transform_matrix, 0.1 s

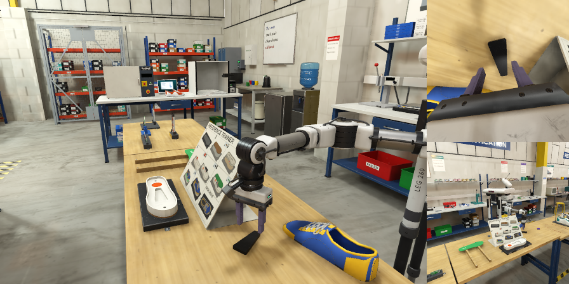R 701 -417 69, -1 1 -100, 20 -98 -1, 58. Base. Camera 1211 29 513, -62 -73 -28, -76 65 -1
matrix: 0.980 0.198 -0.008 0.701 0.198 -0.980 0.009 -0.417 -0.006 -0.010 -1.000 0.069; gripper: 0.058
base: 0.000 0.000 0.000

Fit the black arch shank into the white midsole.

matrix: 0.981 0.192 -0.004 0.701 0.192 -0.981 0.002 -0.422 -0.004 -0.003 -1.000 0.058
